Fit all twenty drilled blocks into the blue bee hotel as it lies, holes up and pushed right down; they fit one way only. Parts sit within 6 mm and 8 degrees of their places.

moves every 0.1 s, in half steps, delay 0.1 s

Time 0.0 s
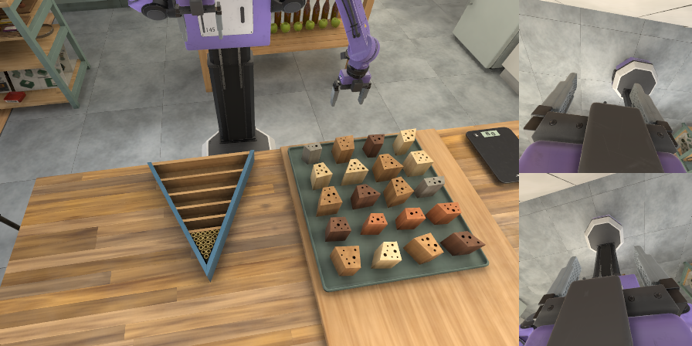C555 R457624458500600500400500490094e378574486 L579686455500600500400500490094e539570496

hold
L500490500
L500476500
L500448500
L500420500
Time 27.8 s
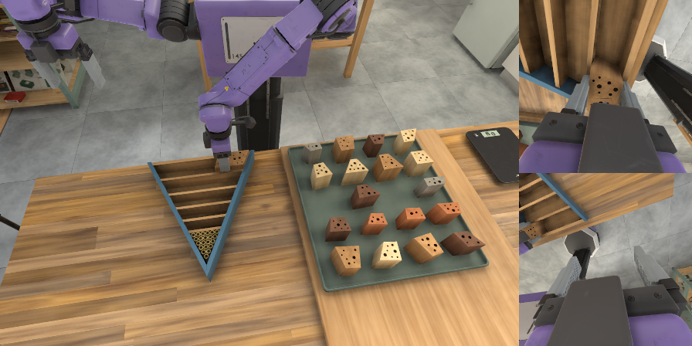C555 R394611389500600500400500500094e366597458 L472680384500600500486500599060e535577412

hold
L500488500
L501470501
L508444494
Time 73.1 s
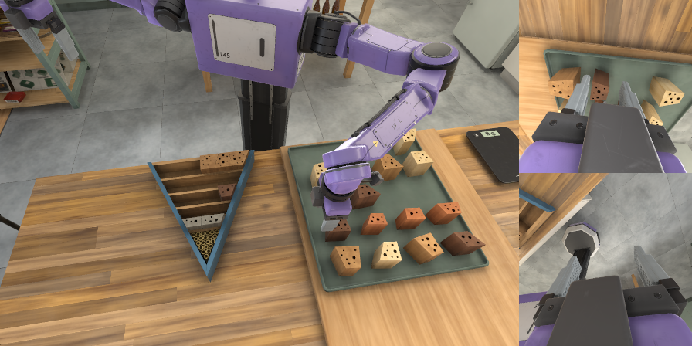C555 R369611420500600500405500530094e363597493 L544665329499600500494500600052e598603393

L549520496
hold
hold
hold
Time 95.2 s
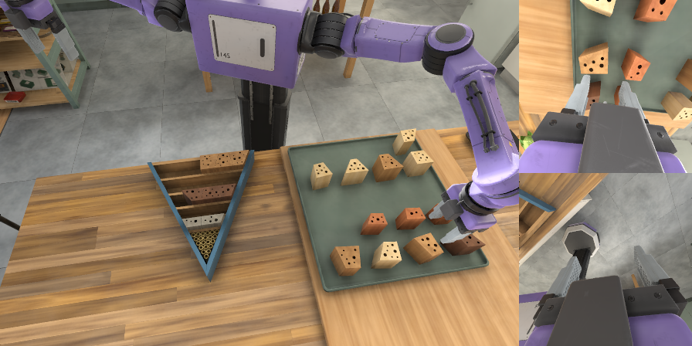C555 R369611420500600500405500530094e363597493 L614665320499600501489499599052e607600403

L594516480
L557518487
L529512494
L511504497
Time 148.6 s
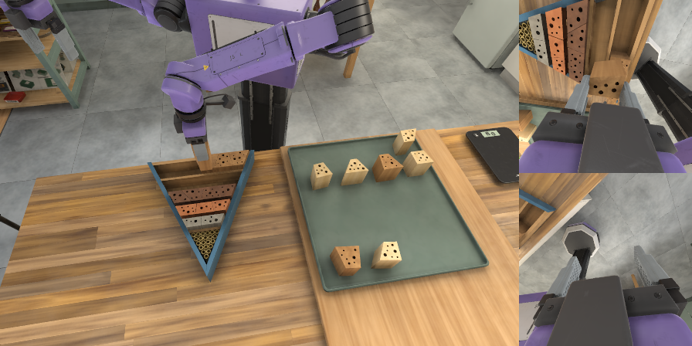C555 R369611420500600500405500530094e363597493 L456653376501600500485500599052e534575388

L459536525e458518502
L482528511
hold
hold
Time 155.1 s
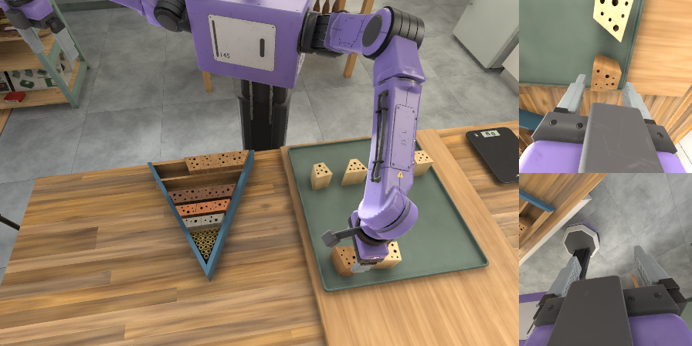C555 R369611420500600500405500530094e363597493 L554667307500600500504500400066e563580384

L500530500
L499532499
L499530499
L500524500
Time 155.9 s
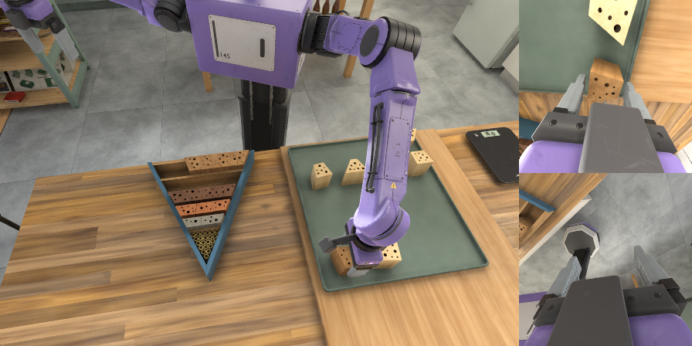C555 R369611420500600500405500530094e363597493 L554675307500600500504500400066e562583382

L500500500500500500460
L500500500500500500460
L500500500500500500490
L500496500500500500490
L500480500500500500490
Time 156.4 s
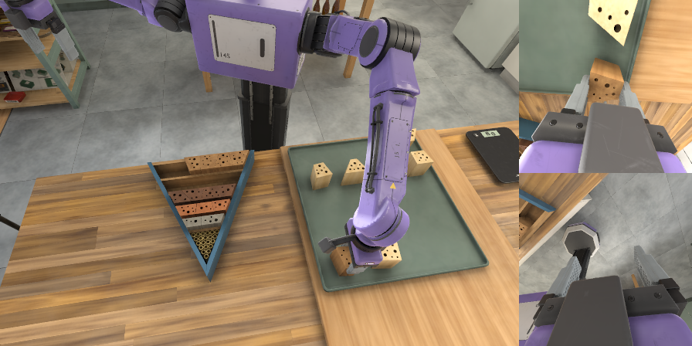C555 R369611420500600500405500530094e363597493 L553675307500600500504500400052e562583382

L500456500
L500426500e511470518
L497404503
L484400512500504500500
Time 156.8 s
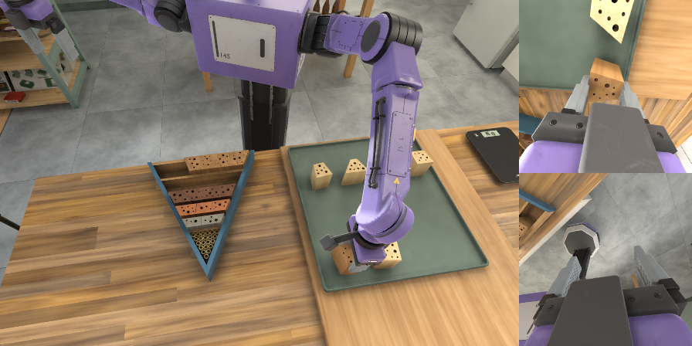C555 R369611420500600500405500530094e363597493 L553669307500600500504500400052e563581383

L464410524500510500500
L434440543500530500500
L406466558501552501500
L389486569503574500500e491466527
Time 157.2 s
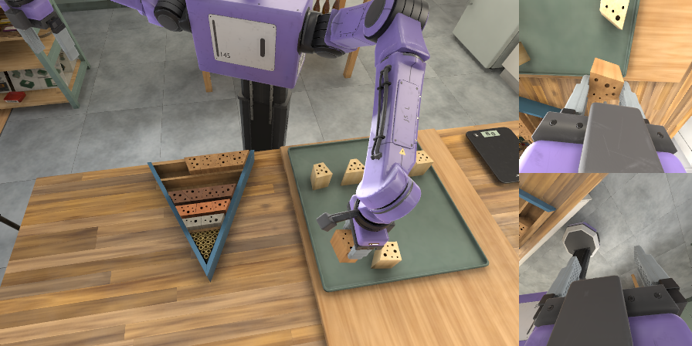C555 R369611420500600500405500530094e363597493 L548654310500600499497499400052e563572389

L383492572501588499500e493472523
L382494573500596500500e494480519
L382494573501598501500e491484513
L382496573501600501500e488490508
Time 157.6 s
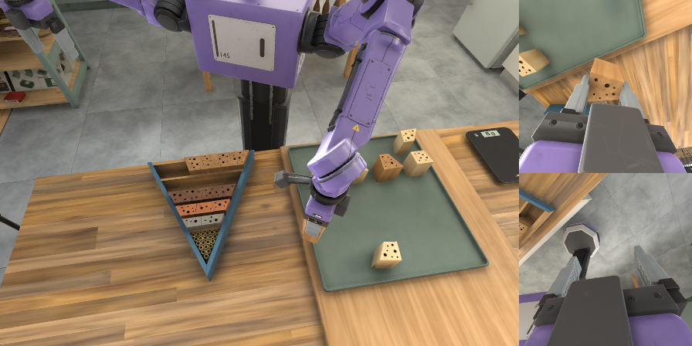C555 R369611420500600500405500530094e363597493 L526652324500600499444500417052e560566394

L382496573501600501500e483494501
L382498573501600501500e479500497
L382498573501598501500e473504491
L382498573500598500500e467508489
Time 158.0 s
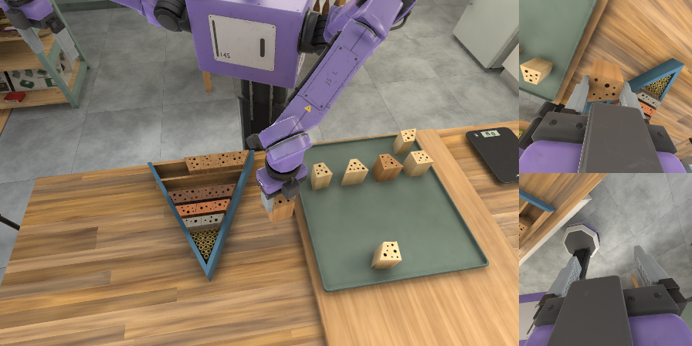C555 R369611420500600500405500530094e363597493 L505651336500600500407500464052e557565394

L382500573500598500500e461512486
L382500573500598500500e455516484
L382500573501598501500
L380500572501598501500
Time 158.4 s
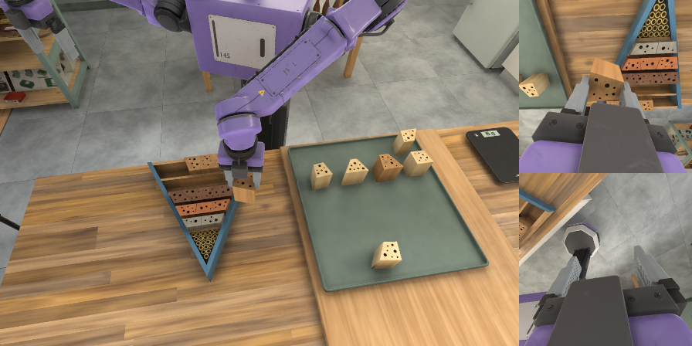C555 R369611420500600500405500530094e363597493 L484651349501600499403501523052e549567392

L382502573501598501500
L383504572500598500500e431532483
L383504572500598500500
L383504572501596501500
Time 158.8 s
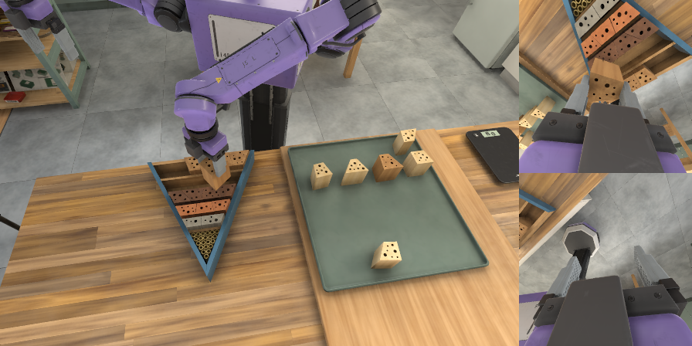C555 R369611420500600500405500530094e363597493 L464652362501600500433501574052e537572389

L384506570501590501500
L393512567500572503500
L405522560499550501500e423538511
L431532543499526501500
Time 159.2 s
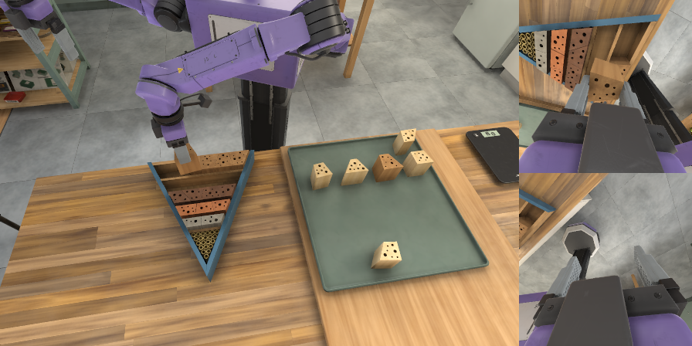C555 R369611420500600500405500530094e363597493 L444653374501600500478500598052e522579390

L460538526
L483528509
hold
hold
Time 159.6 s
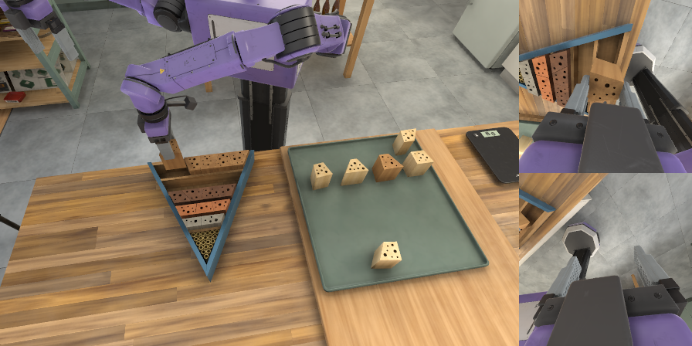C555 R369611420500600500405500530094e363597493 L436659379500600500486500599052e517582391

L503500500500500500500
hold
L500500500
L500506500
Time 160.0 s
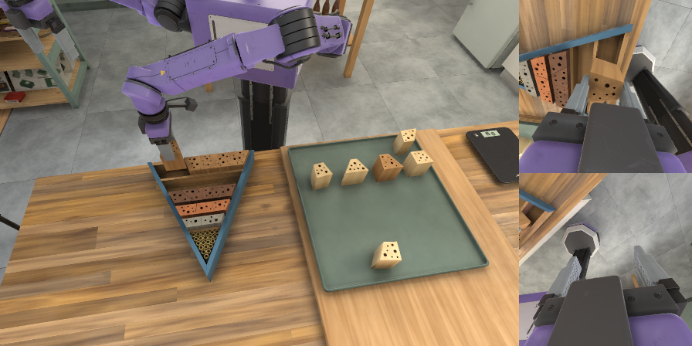C555 R369611420500600500405500530094e363597493 L437659378500600500486500599052e517582390

L500514500
L501524501
L501530501
L501534501
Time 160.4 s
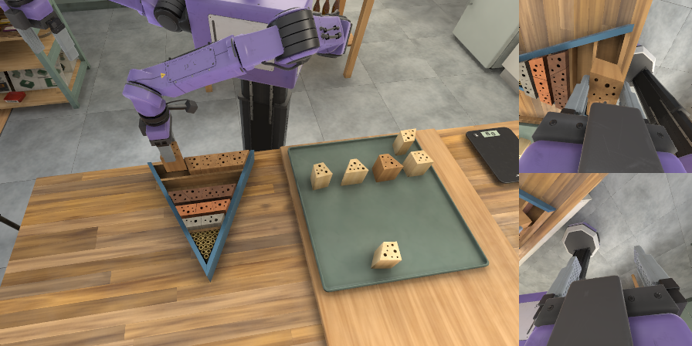C555 R369611420500600500405500530094e363597493 L437661378500600500486500599052e516583390

L501534499
L501530499
L500524500
L503524500e502514491
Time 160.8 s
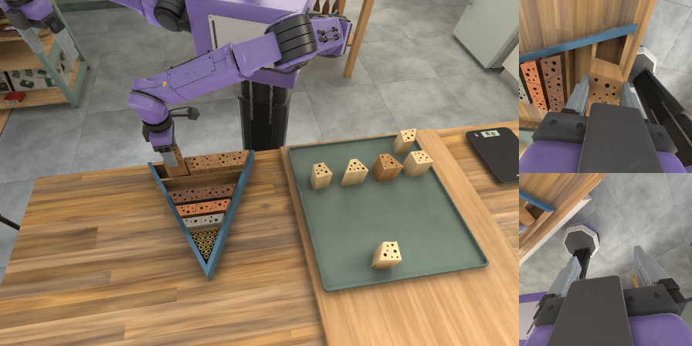C555 R369611420500600500405500530094e363597493 L437668378500600500485500599052e515586389

L506528500
L507534501
L504536501
L504534501
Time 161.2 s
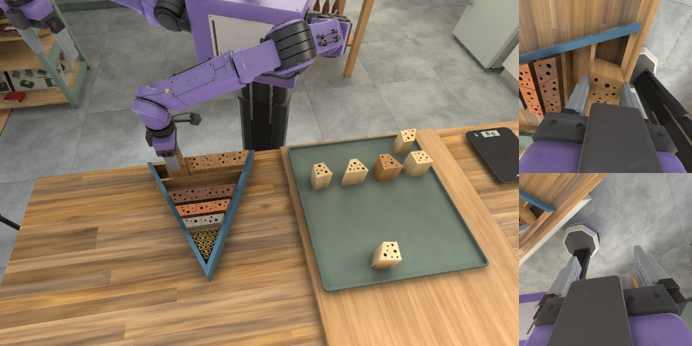C555 R369611420500600500405500530094e363597493 L437672378500600500486500599052e515588388

L501532501
L501528501
L501524501
hold
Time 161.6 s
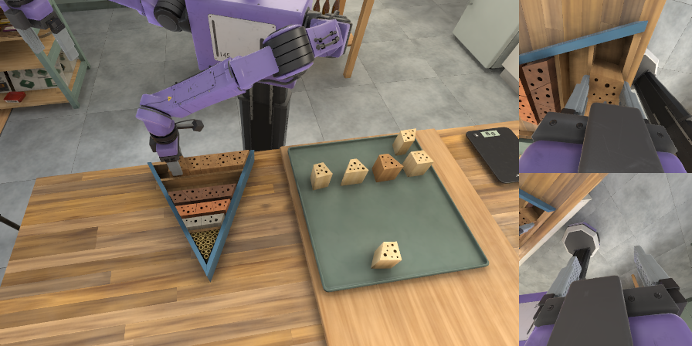C555 R369611420500600500405500530094e363597493 L438679379500600500485500599052e514591388

L500506500
hold
L500502500500500500500
hold
L500502500500500500510
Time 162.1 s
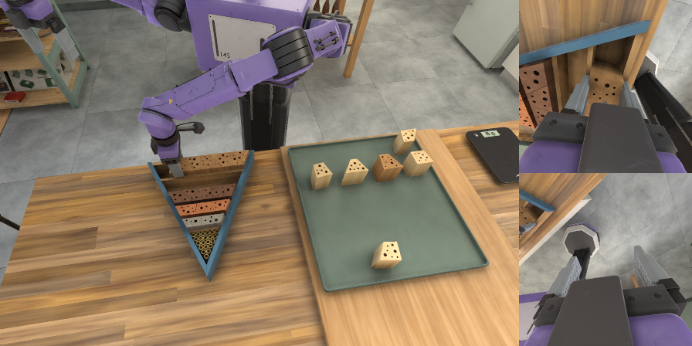C555 R369611420500600500405500530094e363597493 L438680379500600500486500599052e514591388

L500502500500500500507
hold
hold
L500496500
L500480500
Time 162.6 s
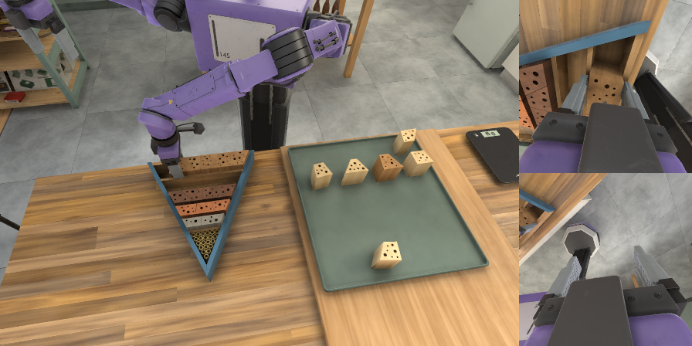C555 R369611420500600500405500530094e363597493 L438680379500600500486500599059e514591388

L503458497
L514432488500494500500e527468500
L529418475500486500507
L554430449500472500500
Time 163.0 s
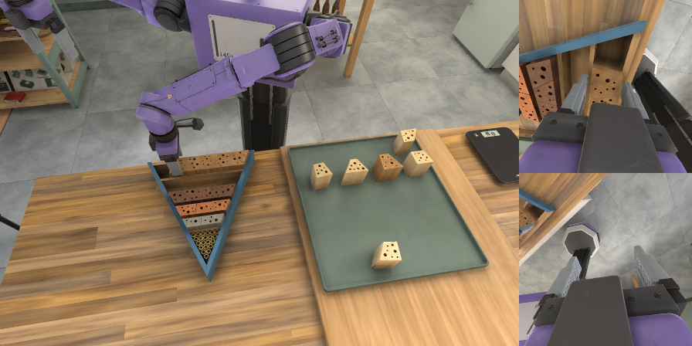C555 R369611420500600500405500530094e363597493 L439672377500600500484500599059e518586388

L575452427500456500500
L594478415501440499500e573470485
L602488412501428499500e574474487
L608496417501422499500e576476491
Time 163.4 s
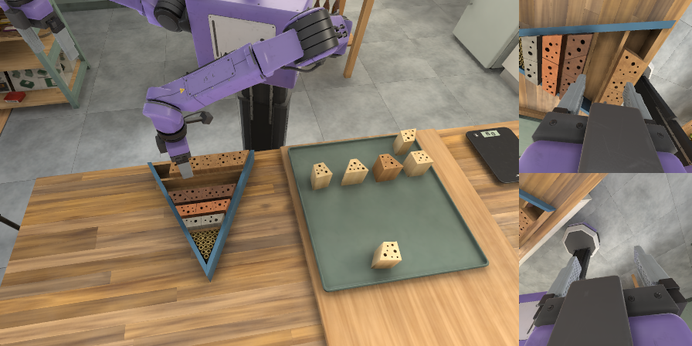C555 R369611420500600500405500530094e363597493 L452664365500600500457500590066e530580386

L611496423500422500500
L617496431500422500500
L623496439500422500500
L626496447500422500500e577472511
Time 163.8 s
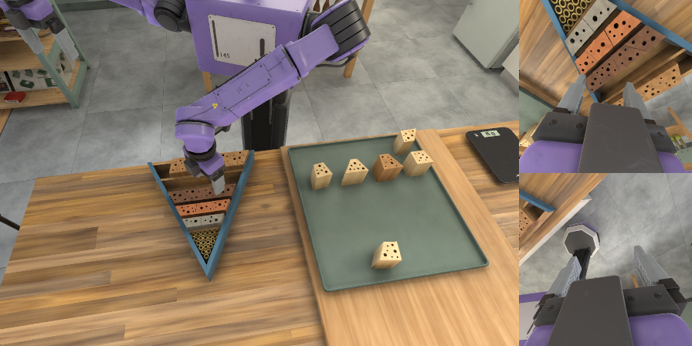C555 R369611420500600500405500530094e363597493 L471664352499600500420500561066e543575386

L628498457501422499500e577474516
L630498467501422499500e576474521
L633500475501420499500e575472528
L635498488501420499500e574470535
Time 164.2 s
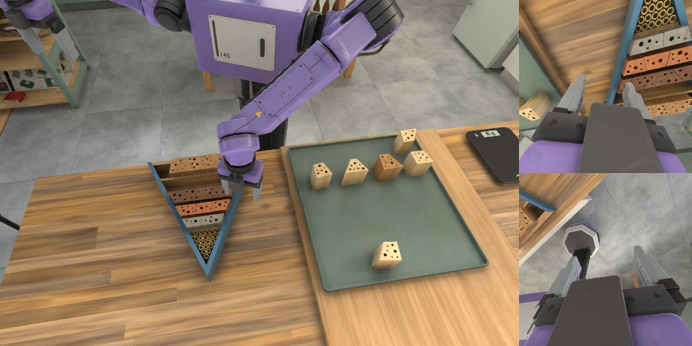C555 R369611420500600500405500530094e363597493 L494663344499600500401499517066e557570389

L636500497501422499500e573470542
L635500507500422497500e570470548
L635500515500422497500
L636500523501422499500
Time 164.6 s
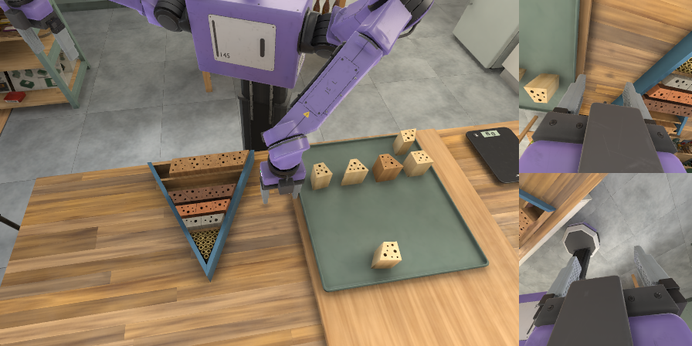C555 R369611420500600500405500530094e363597493 L517663344499600500405499469066e570565397

L633500529501422499500
L632502536501422499500e551472568
L631502544500422497500e546472572
L625502549500422497500e533472574
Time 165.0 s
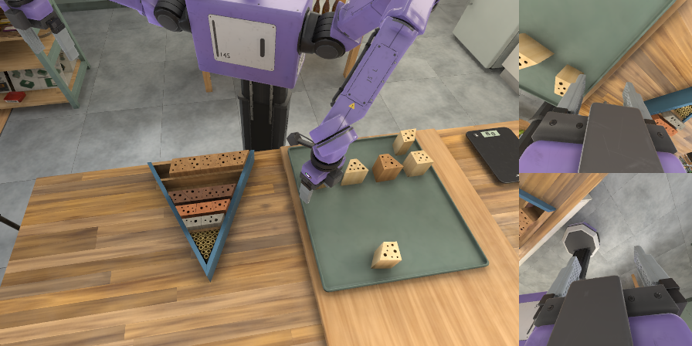C555 R369611420500600500405500530094e363597493 L541664349499600500430499429066e580560409

L620504555501424499500e475450569
L619504560501424499500e412434558
L622500560500422497500e385436544
L620496561500424497500e398454532
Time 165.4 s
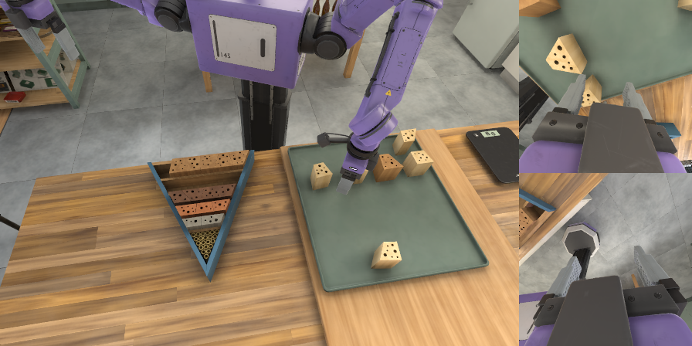C555 R369611420499600500405499530094e363597493 L562665359499600501469500405066e571551420

L619498565500428497500e430474523
L618502570500442497500e458486516
L615506573501456499500e479494511
L593512561501476499500e491500498
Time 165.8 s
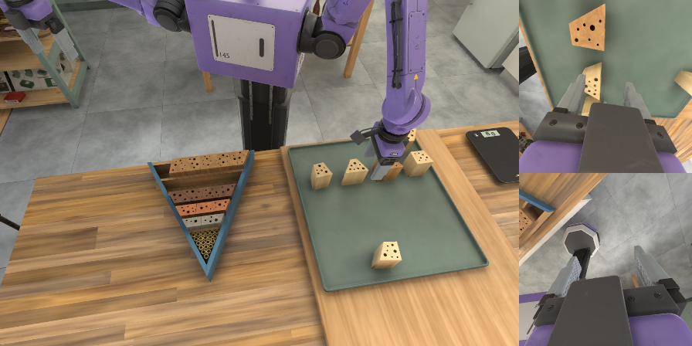C555 R369611420500600500405500530094e363597493 L582665370499600500510500401066e562547423

L564518545e498504487
L534516525501498499500e498504485
hold
hold
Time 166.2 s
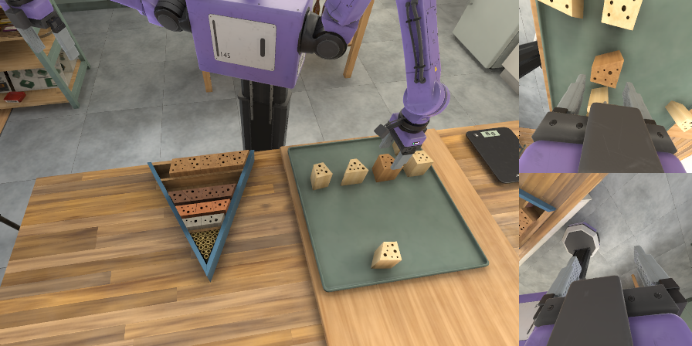C555 R369611420500600500405500530094e363597493 L593667378499600500518500402066e562548422

hold
hold
L500510500
L500518500e499506480
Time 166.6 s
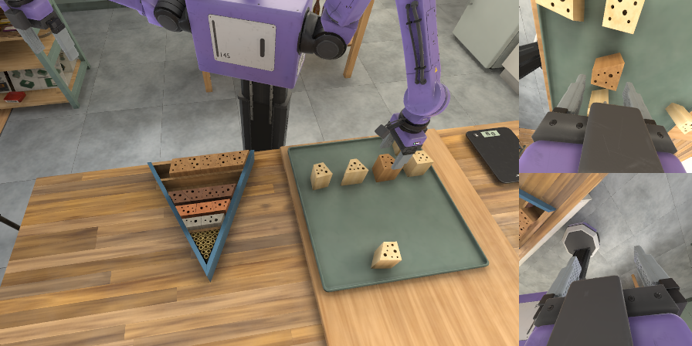C555 R369611420500600500405500530094e363597493 L593668378500600500518500402066e562548421

L500528500e497510470
L501532499e493514466
L500532500e496514469
L500526500e496512475
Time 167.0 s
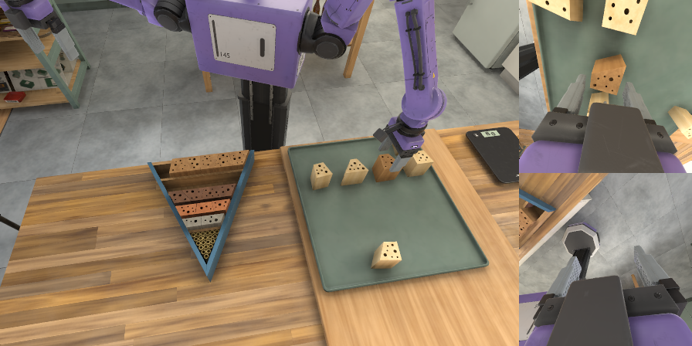C555 R369611420500600500405500530094e363597493 L593672378500600500518500402066e562550416

L500516500e499506483
L500510500e501504490
Le503502497
L500502500500500500460
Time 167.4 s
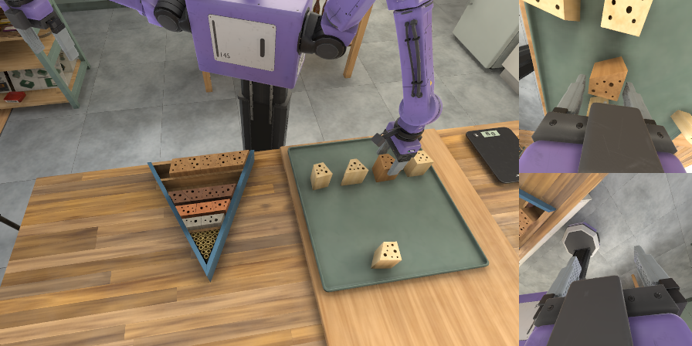C555 R369611420500600500405500530094e363597493 L593675378500600500518500402066e561551414

L500500500500500500460
L500500500500500500460
L500500500500500500490
L500496500500500500490
L500480500500500500490
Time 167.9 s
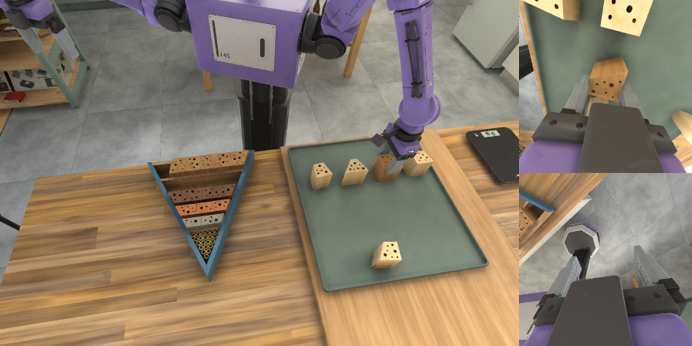C555 R369611420500600500405500530094e363597493 L593675378500600500518500402052e562552414

L501458501e467484521
L500428503e436478528
L497406500e411480530
L483400492e398488526
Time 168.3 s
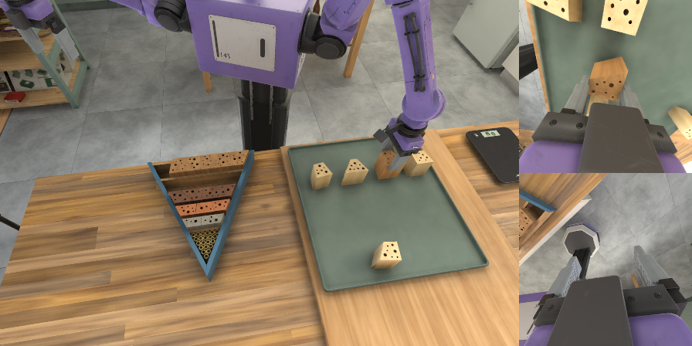C555 R369611420499600500405499530094e363597493 L594667378500600500518500402052e553548418

L465412479500506500500e398498520
L434440459500516500500e414504514
L408468443500530500500e434506510
L391486436500548500500e454506509
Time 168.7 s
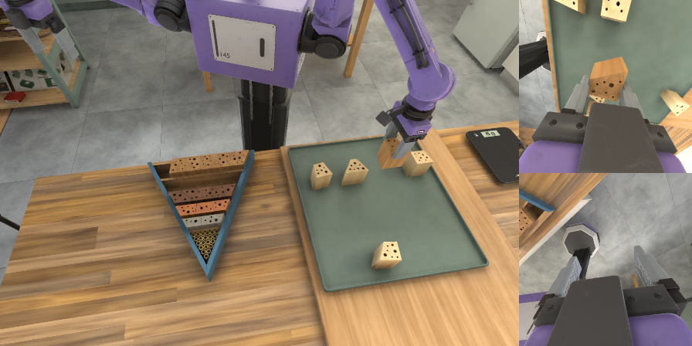C555 R369611420500600500405500530094e363597493 L588654375500600500515500401052e540548421

L382494433501562501500
L378496435500572503500
L375496438500576503500e492502503
L374496439499578501500e497502500
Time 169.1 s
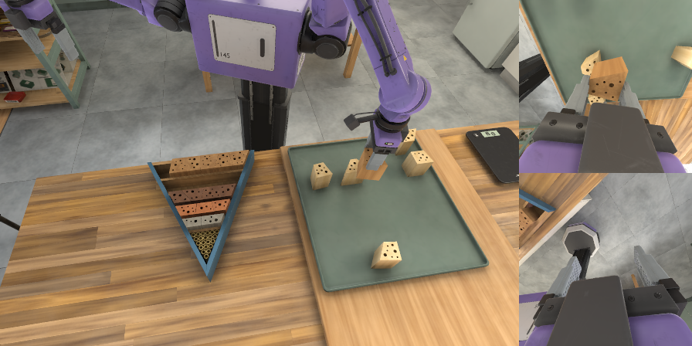C555 R369611420500600500405500530094e363597493 L566652362501600501476501403052e532549422

L373496444499578501500
L370498447499578501500
L369498451499578501500
L366498457500578503500
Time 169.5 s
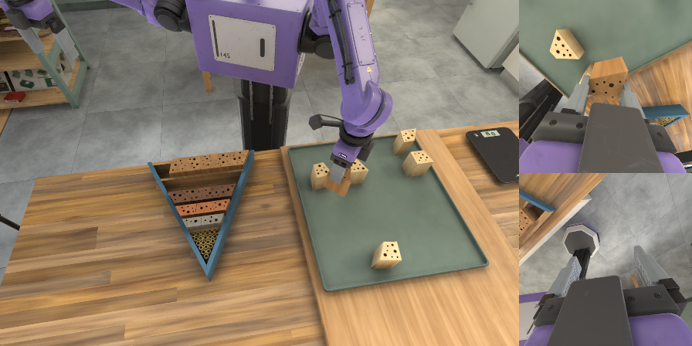C555 R369611420500600500405500530094e363597493 L544652353501600500435501424052e530550421

L365498464500578503500
L363498470500578503500
L363498475499578501500
L362500482500578500500e490518472
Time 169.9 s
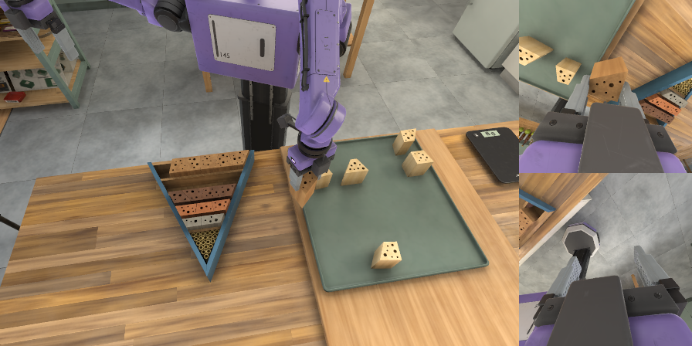C555 R369611420500600500405500530094e363597493 L521651346500600500407501462052e527553417

L362500488500578500500e490518469
L361500495500578503500
L361500504500578503500e484522470
L363500513500578503500e486524471
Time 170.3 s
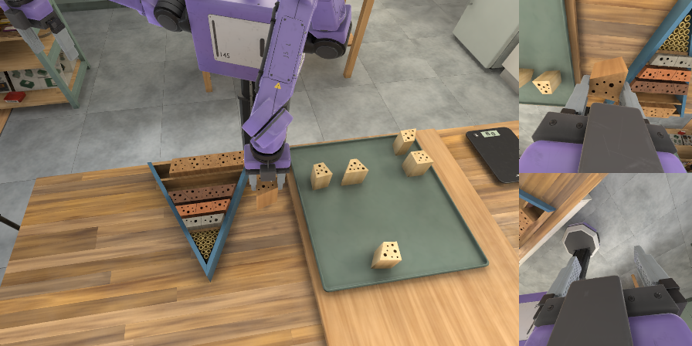C555 R369611420500600500405500530094e363597493 L497651344501600500400501508052e524557412

L364500522499578501500e479528475
L366500532499578501500e478530474
L369500540499576501500e475532474
L372500548501576501500e472532477
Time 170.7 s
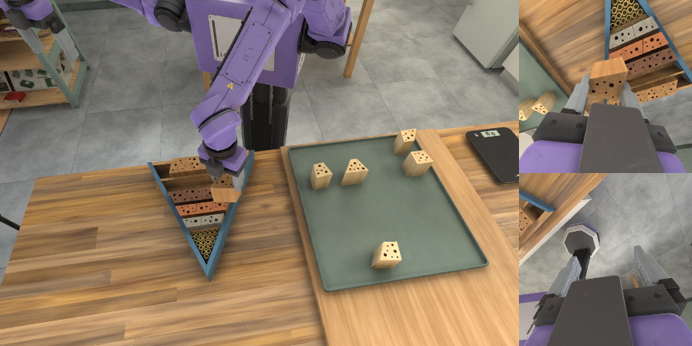C555 R369611420500600500405500530094e363597493 L473652348501600500415501553052e520562407

L377502555501576501500e468534479
L380504564501578501500e469538477
L384504570499576501500e471540476
L387504576500570503500e468542482
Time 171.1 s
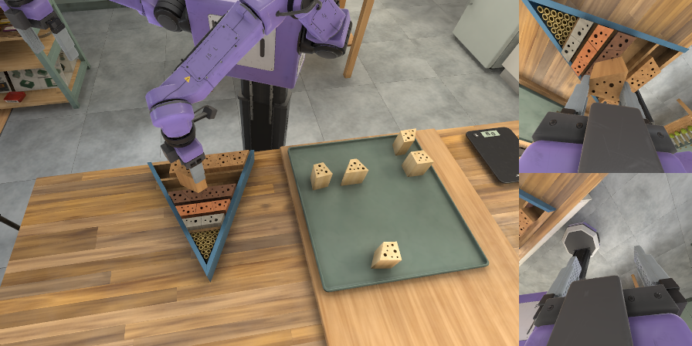C555 R369611420500600500405500530094e363597493 L452652358501600500449500586052e515568403

L393504581500562503500e464546483
L403512580501546501500e461552486
L417518570500530500500e463554488
L441530549e471550487
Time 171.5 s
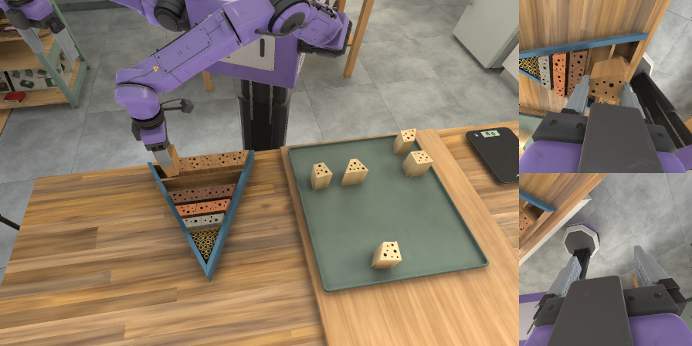C555 R369611420500600500405500530094e363597493 L434654372501600500482500598052e508577401

L466536528499506501500e484540485
L485528513
hold
hold
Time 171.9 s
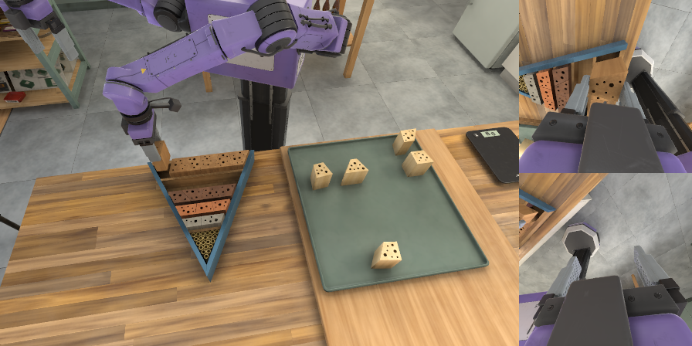C555 R369612420500600500405500530094e363597493 L427659377501600500486500599052e505582399

hold
hold
L500506500
L501514499e502512489
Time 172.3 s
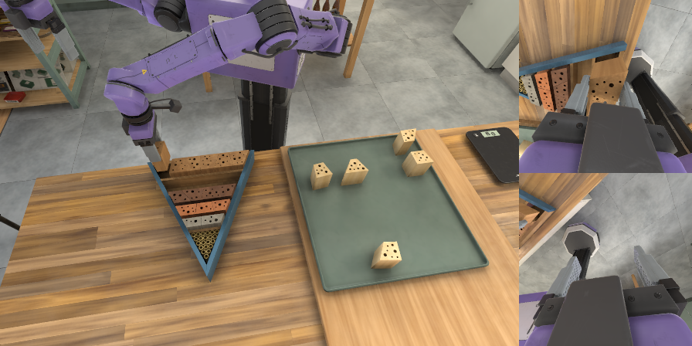C555 R369611420500600500405500530094e363597493 L427659377500600500486500599052e505582399

L501522499e502518486
L501522499e504520484
L500522500
L500522500
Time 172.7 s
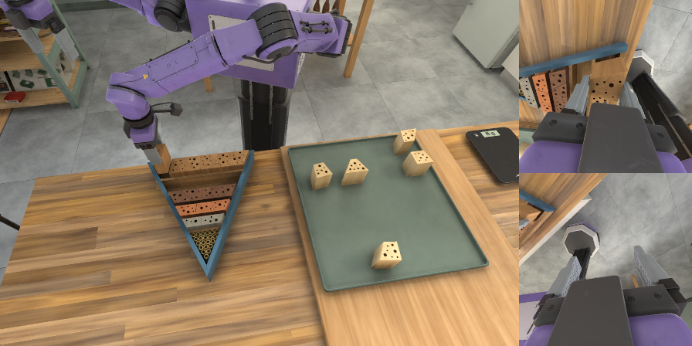C555 R369611420500600500405500530094e363597493 L427662377500600500486500599052e506585397

L500520500
L501520501
L501520501
L501520501
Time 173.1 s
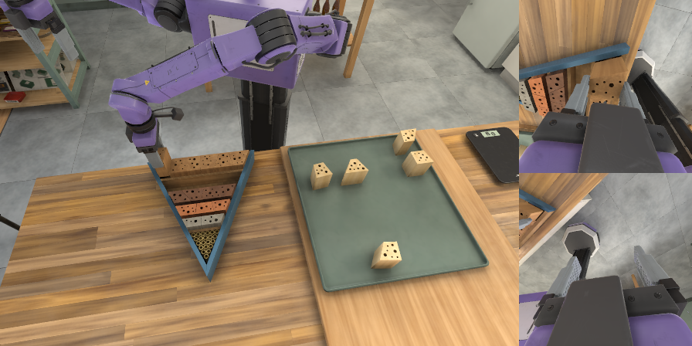C555 R369611420500600500405500530094e363597493 L427666377500600500486500599052e505587396

L500524500
L500530500
L500534500e499522489
L501536501e502528483
